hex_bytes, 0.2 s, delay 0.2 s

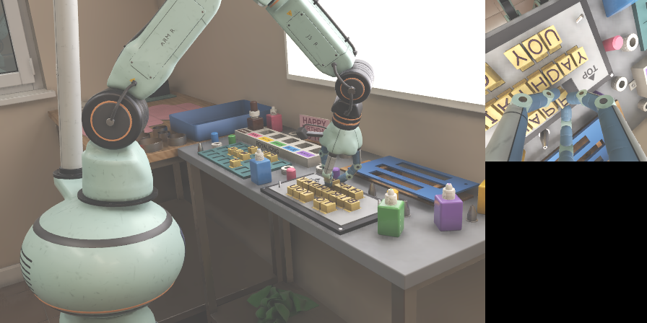R 173 431 1133, -17 94 31, 53 -18 83, 17, tips 0 -20 147, 8 5 142, -18 10 146. Base. Camera 471, -3 31 95, 100 9 0

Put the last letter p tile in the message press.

7EB7F17FC7D6861806FCD800800800800800800800800800800800800
